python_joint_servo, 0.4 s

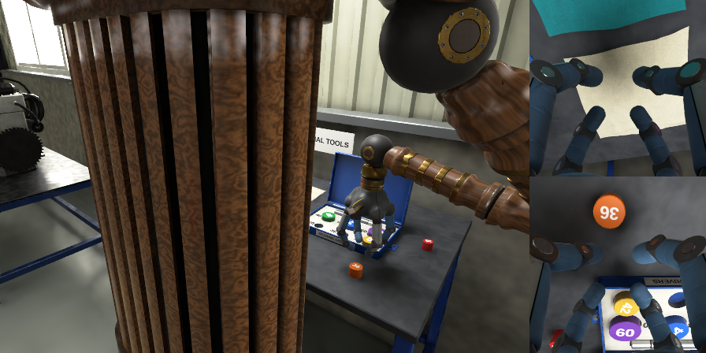R joints 45 50 -109 127 47 -100 36, 420 -42 65, 1 0 -100, 66 75 1, 52, tips 0 -37 178, 36 0 178, 0 36 177, -36 0 178. L joints 79 62 -91 115 64 -100 -20, 560 420 158, 0 0 -100, -58 82 0, 53, tips 0 36 179, 36 0 179, 0 -36 179, -36 0 179. Torso joints 419. Base. Camera -367 -380 579, 69 64 -36, 68 -73 1
right.servo_j([0.785, 0.877, -1.900, 2.212, 0.823, -1.751, 0.628])
right.gripper.move(0.052)
right.move_thumb(0.000, -0.037, 0.178)
right.move_index(0.036, 0.000, 0.178)
right.move_middle(0.000, 0.036, 0.177)
right.move_ring(-0.036, 0.000, 0.178)
left.servo_j([1.378, 1.080, -1.595, 2.013, 1.111, -1.749, -0.356])
left.gripper.move(0.053)
left.move_thumb(0.000, 0.036, 0.179)
left.move_index(0.036, 0.000, 0.179)
left.move_middle(0.000, -0.036, 0.179)
left.move_ring(-0.036, 0.000, 0.179)
torso.move(0.419)
base.move(0.000, 0.000, 0.000)

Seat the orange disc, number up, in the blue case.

right.servo_j([0.865, 0.864, -2.045, 2.316, 0.758, -1.757, 0.703])
right.gripper.move(0.057)
right.move_thumb(0.000, -0.038, 0.179)
right.move_index(0.037, 0.000, 0.178)
right.move_middle(0.000, 0.038, 0.178)
right.move_ring(-0.038, 0.000, 0.178)
left.servo_j([1.376, 1.081, -1.595, 2.011, 1.111, -1.749, -0.357])
left.gripper.move(0.052)
left.move_index(0.037, 0.000, 0.179)
left.move_middle(0.000, -0.036, 0.178)
left.move_ring(-0.037, -0.001, 0.179)
